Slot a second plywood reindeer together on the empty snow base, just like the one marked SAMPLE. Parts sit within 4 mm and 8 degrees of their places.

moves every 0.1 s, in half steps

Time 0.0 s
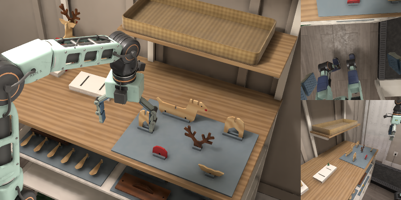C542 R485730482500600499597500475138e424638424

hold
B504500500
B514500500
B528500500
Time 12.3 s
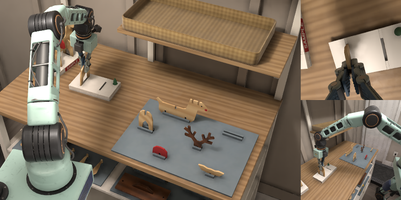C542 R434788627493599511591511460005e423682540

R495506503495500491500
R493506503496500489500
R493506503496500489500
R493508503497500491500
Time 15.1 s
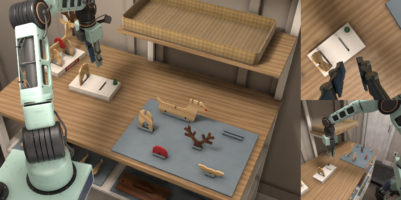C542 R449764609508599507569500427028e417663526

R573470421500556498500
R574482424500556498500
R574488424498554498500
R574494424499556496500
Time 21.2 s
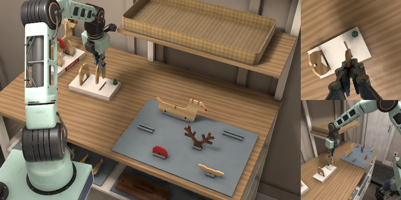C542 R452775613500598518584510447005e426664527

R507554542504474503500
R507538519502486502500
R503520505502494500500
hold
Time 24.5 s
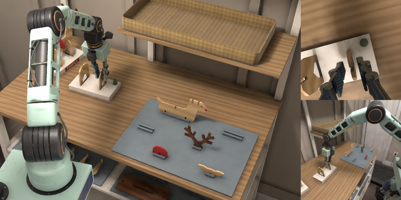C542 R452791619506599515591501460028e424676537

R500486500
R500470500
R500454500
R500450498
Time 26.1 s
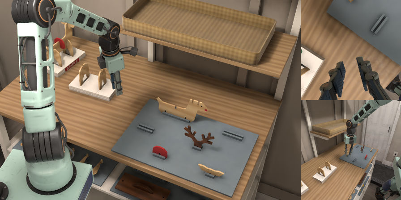C542 R471771574506599509540506409028e426650510

R598510462499552506500
R602516475501552506500
R614524489503554507500
R615528504503552505500
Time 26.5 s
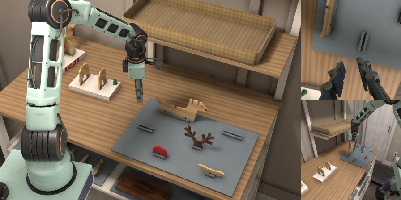C542 R493773567504600507501507400028e436655517

R617536518504550503500
R612542532504546503500
R599544538504536503500
R579542538504528501500
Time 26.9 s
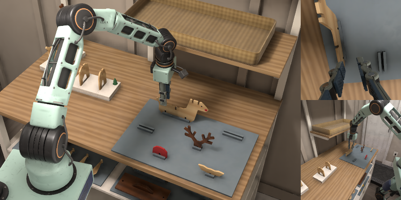C542 R518782571503600508465508407028e450670529

R550536529504518499500
R523526518504508499500
R508512510
hold
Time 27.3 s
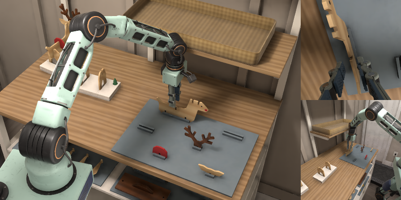C542 R527789576503600509455510411028e457677532

R500500502500500498500
hold
hold
R497508495
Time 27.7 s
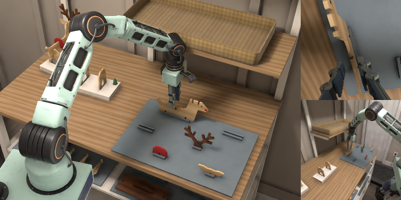C542 R527789576504599509455510411028e456677533

R495520495
R494536497498500502500
R498546500
R500540502e503526515
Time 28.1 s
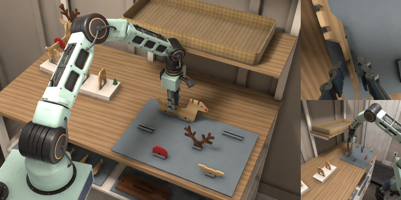C542 R527796576504600508455509411028e457681534

R500526502
R500512502
hold
hold
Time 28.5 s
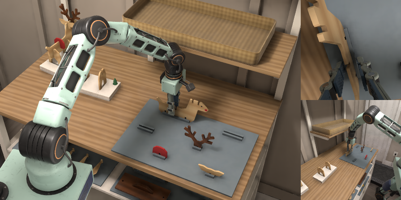C542 R527799576504600508455509411028e457683536

R500500500500500500472
hold
hold
hold
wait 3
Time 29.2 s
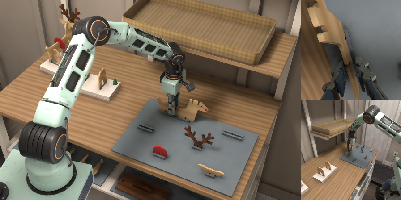C542 R527799576504600508455509411015e457683536

hold
hold
hold
hold
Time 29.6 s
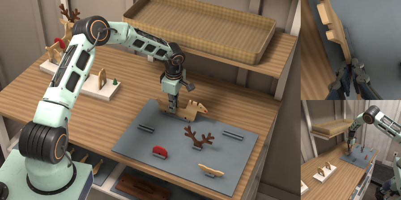C542 R527799576504600508455509411005e457683536

R500494500
R500486498
R498480498
R498478498
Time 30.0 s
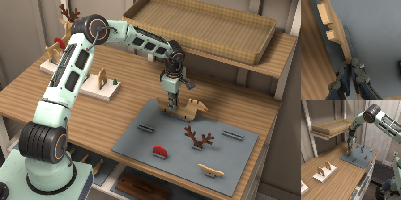C542 R527797576504600508455509411005e457682535

R500482498
R500486498
R500494500
R500498500
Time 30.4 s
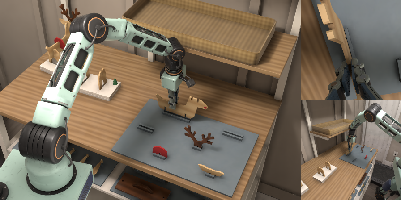C542 R526794576504600508455509411005e456680534

hold
hold
hold
R490490500
R475476504498500500500
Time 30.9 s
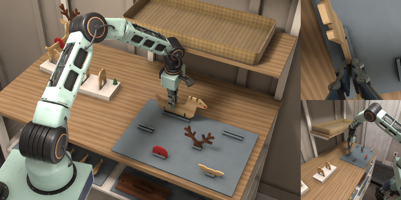C542 R525793576504600508454509411005e456679534

R448458509
R422446517498498502500
R403438521
R394434526496498501500
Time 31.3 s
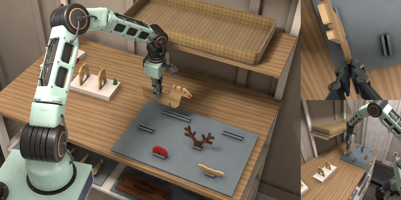C542 R508780580503600507455508411005e443670531

R387434533496498501500
R386440535495498503500
R383446540495498503500
R386450545495498503500e437492491
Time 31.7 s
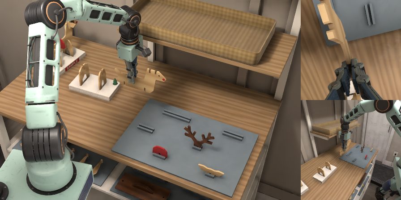C542 R483768588502600504456505410005e428663526

R383450553495498503500
R387456553496498501500
R389464564496498501500
R393478575495498503500
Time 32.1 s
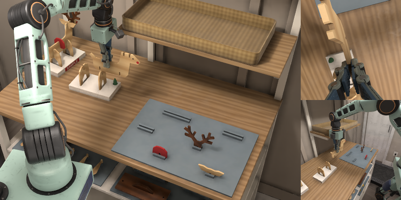C542 R458758601501600501458502409005e416664526

R401502590
R416524595498498502500
R435542590
R456552580502498502500
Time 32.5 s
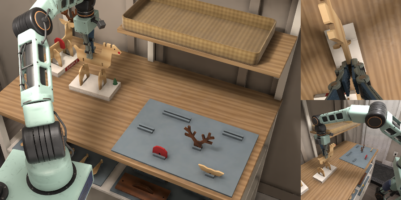C542 R443763618501600498459499409005e413679537

R477548551
R494536525
R500520510502500502500
hold
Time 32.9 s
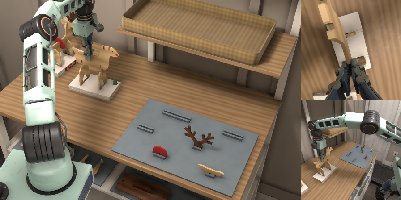C542 R440771626500600499459499409005e416688543

hold
hold
hold
hold
R502500498502500498500
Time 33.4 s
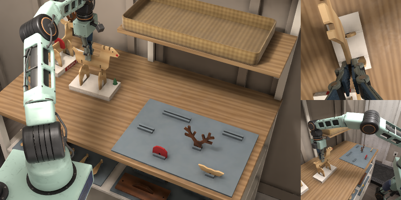C542 R440771626500600499459499409005e416688543

R505502497
R505504495502500498500
R505506497
R502508498
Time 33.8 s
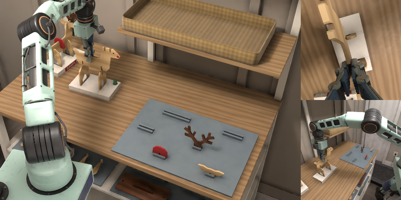C542 R441772625501600500459501409005e415686542

R500508500
R500508500
R500508500
R500508500
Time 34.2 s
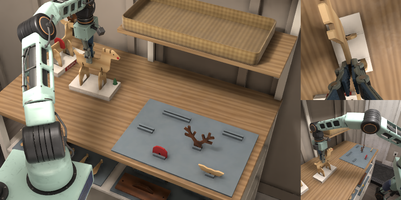C542 R441774625501600500459501409005e414686542

R500510500
R500510500502500500500
R500510498502500502500
R502508498503500507500
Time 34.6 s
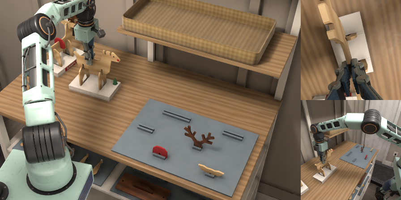C542 R441776625499600501460501409005e414687542

R504510499503500507500
R502510498
R500510500502500502500
R498510502
